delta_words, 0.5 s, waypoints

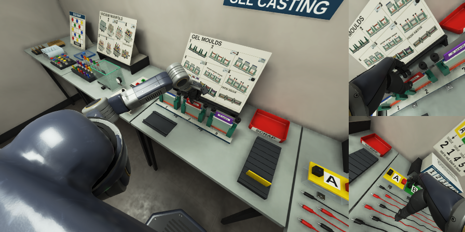R 539 414 40, 0 100 0, 60 0 80, 96, tips 15 -12 123, 21 106 124, 4 106 125, -13 107 122, -28 104 102. L 99 476 524, 3 100 6, -62 6 -78, 16, tips 15 -32 124, 24 -64 125, 6 -63 125, -10 -40 65, -21 -39 59. Base. Head 37 49. Camera 617, 0 75 66, 100 0 0

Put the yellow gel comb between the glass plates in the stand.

R right 0 tipaway 0 L up 30 tipaway 0 close 1t500501500i500502500m500501500r500500501l500500501 B500500500
